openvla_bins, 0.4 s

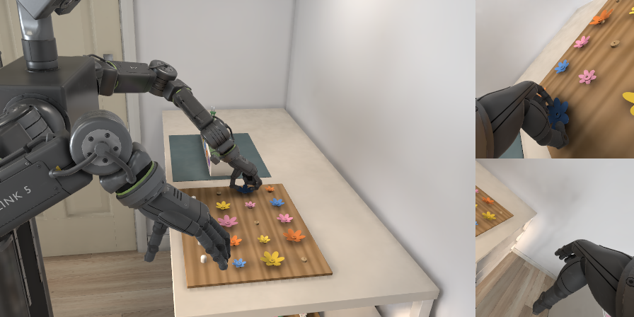R -72 134 593, -4 90 42, 100 0 9, 81, tips 13 -10 103, 18 89 104, 3 90 105, -11 90 102, -24 88 86. L 23 99 1319, -4 90 43, -100 -6 4, 21, tips 14 -16 91, 14 -62 92, 5 -37 62, -8 -33 55, -18 -33 50. Base. Camera 661, 4 -91 -42

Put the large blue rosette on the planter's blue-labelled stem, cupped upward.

128 128 128 128 128 128 255 128 128 128 128 128 128 128 128 128 128 128 128 128 128 128 128 124 126 128 128 128 18 128 127 128 128 128 128 128 128 126 128 128 126 128 128 126 128 128 128
